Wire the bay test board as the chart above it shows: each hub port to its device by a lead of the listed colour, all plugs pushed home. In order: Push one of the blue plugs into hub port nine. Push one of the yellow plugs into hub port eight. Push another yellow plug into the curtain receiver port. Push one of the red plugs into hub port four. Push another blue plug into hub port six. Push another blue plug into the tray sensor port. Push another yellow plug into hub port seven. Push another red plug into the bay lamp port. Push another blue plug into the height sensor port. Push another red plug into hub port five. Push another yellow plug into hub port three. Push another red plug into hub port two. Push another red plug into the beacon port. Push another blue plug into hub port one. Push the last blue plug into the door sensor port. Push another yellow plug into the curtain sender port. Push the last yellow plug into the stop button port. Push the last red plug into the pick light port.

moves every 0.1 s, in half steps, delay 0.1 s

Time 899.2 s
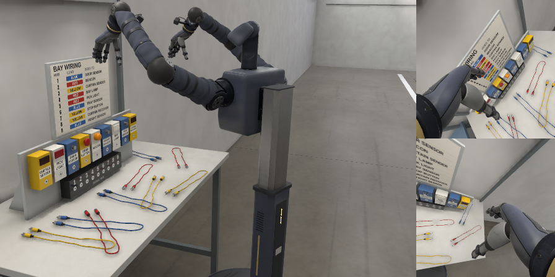C517 R465551764500600500428500569096t515488623i521606624m504606625r487607622l472604602e533534802 L404548676500600500572500431096t515512623i521394624m504394625r487393622l472396602e461548611

hold
Lm500502500
Li498500500m500519499r500511501l500502501
Li496500500m500544485r500542494l502524507
Li495500500m501554462r502563467l506554496
Lm502539457r503549448l507560467
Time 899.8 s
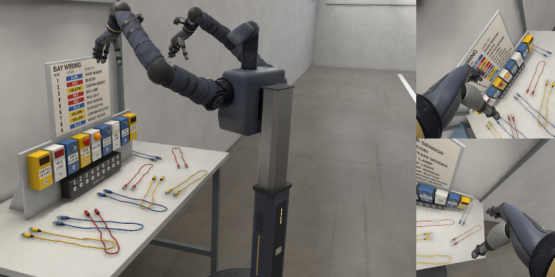C517 R465551764500600500428500569096t515488623i521606624m504606625r487607622l472604602e533534802 L404548676500600500572500431091t515512623i519394624m504418622r487412622l472404606e461548611

Li498500500m501516471l505536455
Lm501503489l501509467
Lm501501494r500500496l500499486
Lm500500495r500500498l500499496
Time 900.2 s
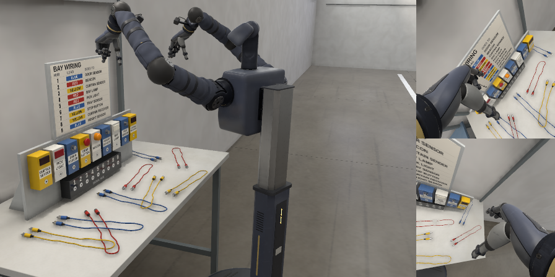C517 R465551764500600500428500569096t515488623i521606624m504606625r487607622l472604602e533534802 L404548676500600500572500431072t515512623i515395624m506456579r490461570l479462564e461548611

Rm500498500 Lr500499496l500499497
Ri498500500m500481499r500489501l500498501 Lm500500499
Ri496500500m500456485r500458494l502476507
Ri495500500m502446462r502437467l506446496
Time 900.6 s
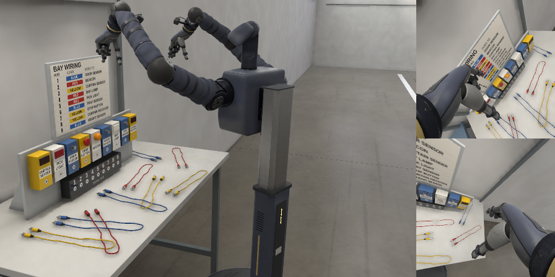C517 R465551764500600500428500569096t515488623i521606624m504600625r487604622l472604603e533534802 L404548676500600500572500431072t515512623i515394624m506457574r490460567l478461560e461548611

Rm502461457r503452448l507440467
Ri498500500m502484471l505464455
Rl501491467
Rm500499494l500501486
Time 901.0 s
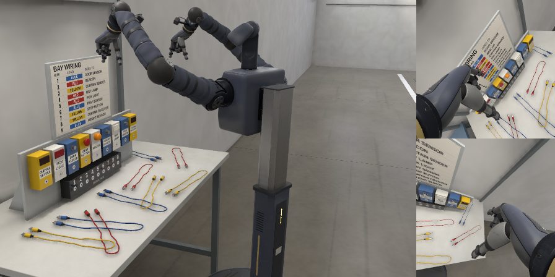C517 R465551764500600500428500569071t515488623i516604624m506544581r490540574l479537575e533534802 L404548676500600500572500431072t515512623i515394624m506457574r490460566l478461560e461548611

Rm500500495r500500498l500501496
Rr500500496l500501497 L499502502
L497508505498502499500
L496520511497504496500e485510506
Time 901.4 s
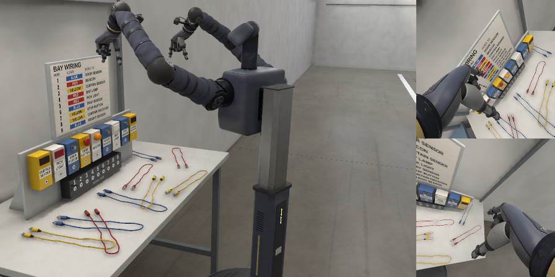C517 R465551764500600500428500569072t515488623i515606624m506543574r490540569l479539561e533534802 L404548676500600500572500431072t515512623i515394624m506457574r490460566l478461560e461548611

L491534520497504494500e475520509
L486550526495506493500e466530511
L484566530493508492500e460538515
L485578531492508489500e457550515
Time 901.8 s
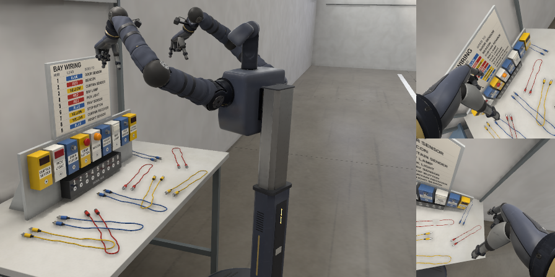C517 R465551764500600500428500569072t515488623i515606624m506543574r490540567l478539560e533534802 L402556680504600497570495428072t515512623i515394624m506457574r490460566l478461560e456552613

L488590530494508485500e457560515
L491600525495508484500e464570512
L495610518495506484500e469582511
L500616509495502484500e478592506
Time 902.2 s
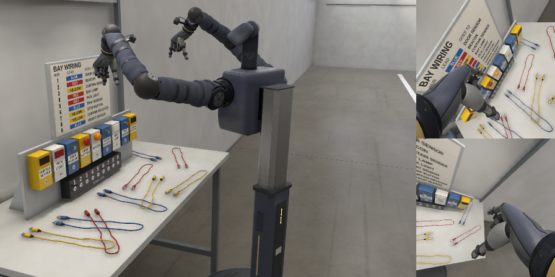C517 R465551765500600500428500569072t515488623i515606624m506543574r490540567l478539560e533534802 L399578686515598491563483424072t515512623i515394624m506457574r490460566l478461560e446569617

Re498500499 L504620500497498485500e490598501
L511622488498496483500e505600496
L517622473496492482500e519598490
L524618461495488484500e534594484
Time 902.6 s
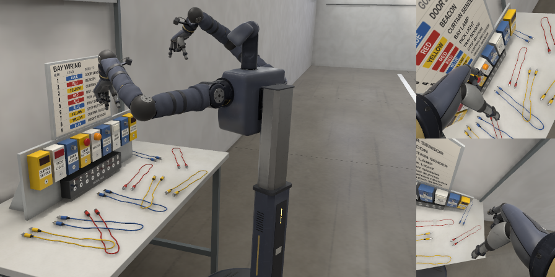C517 R465551765500600500428500569072t515488623i515606624m506543574r490540567l478539560e533534802 L401605685528595489562473426072t515512623i515394624m506457574r490460566l478461560e446591616

L530614450492484485500e545586481
L534604441492480485500e556574476
L538592434492478486500e565562472
L542584427489478487500e570550472
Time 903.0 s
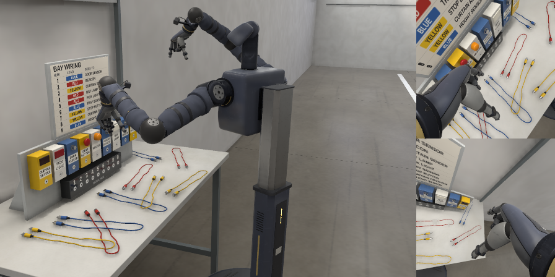C517 R465551764500600500428500569072t515488623i515606624m506543574r490540567l478539560e533534802 L407626675539591489566464435072t515512623i515394624m506457574r490460566l478461560e455605612

L542570427488480489500e569538474
L541558429487480491500e566528475
R502500501 L540546435488482493500e561518476
L535534444489484494500e553512481
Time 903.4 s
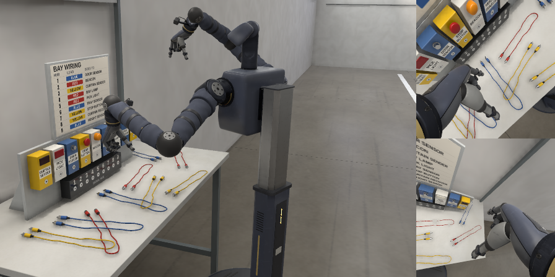C517 R465551764500600500428500569072t515488623i515606624m506543574r490540567l478539560e533535802 L418643657550586490573452451072t515512623i515394624m506457574r490460566l478461560e474615605

L528524456491488495500e542506486
L520518468492492498500
L512510482494496499500
L504502493496498498500
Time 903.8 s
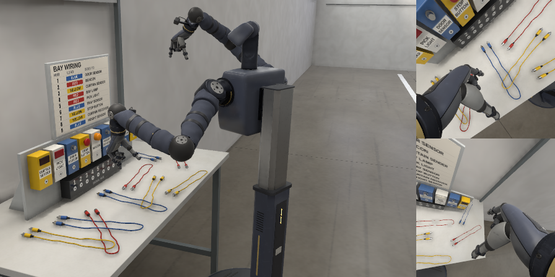C517 R465551764500600500428500569072t515488623i515606624m506543574r490540567l478539560e533534802 L423648649552584489575448460072t515512623i515394624m506457574r490460566l478461560e480616603

hold
hold
hold
hold
